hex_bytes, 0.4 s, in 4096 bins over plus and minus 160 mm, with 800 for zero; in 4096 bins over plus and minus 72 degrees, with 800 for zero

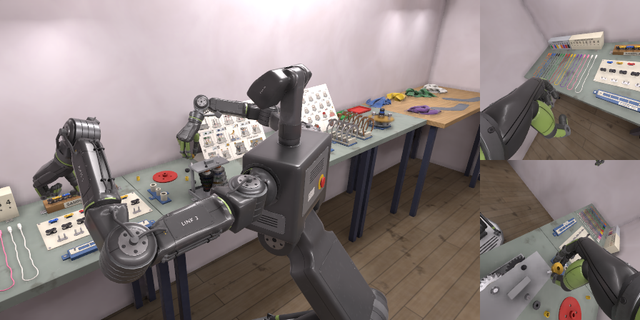R -210 579 1308, -1 100 1, -52 0 -85, 19, tips 16 27 124, 25 61 125, 6 62 125, -10 43 56, -22 42 51. L -456 448 751, 0 98 18, 100 0 0, 23, tips 17 -20 107, 16 -73 108, 6 -44 74, -10 -40 66, -22 -39 60. Base. Camera 769, 0 42 91, 100 1 0

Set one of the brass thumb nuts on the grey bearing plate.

7F87F38F280E8167FDF38800800800800800800800800800800800800800800800800800800800800800C1E800800800800800800800800800800800800800800800800800800
